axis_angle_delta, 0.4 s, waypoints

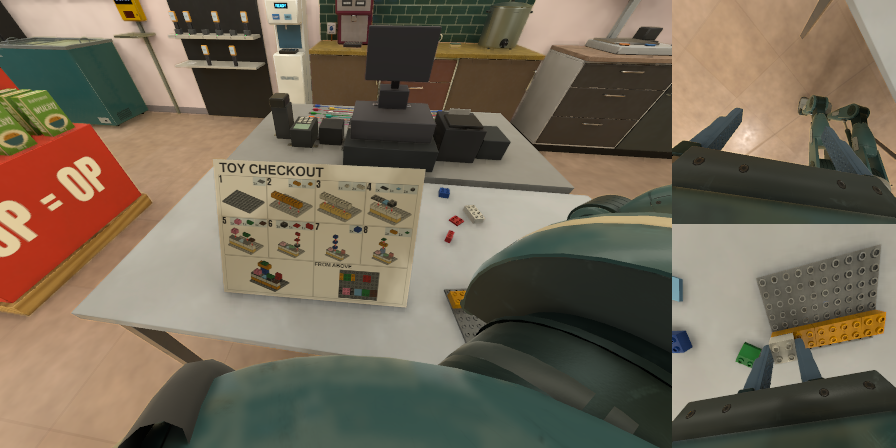R 133 -512 54, 0 -1 -100, 44 90 0, 31. L 261 400 247, 0 0 -100, 0 -100 0, 110. Base. Head -29 45. Camera 101 -39 502, 62 -34 -70, -48 -88 0

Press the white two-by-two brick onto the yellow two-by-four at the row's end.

right position: 0.3 -0.3 -0.3; gripper: 0.0
left position: 0.0 0.0 0.0
base: 0.0 0.0 0.0
head: 0.1 0.0
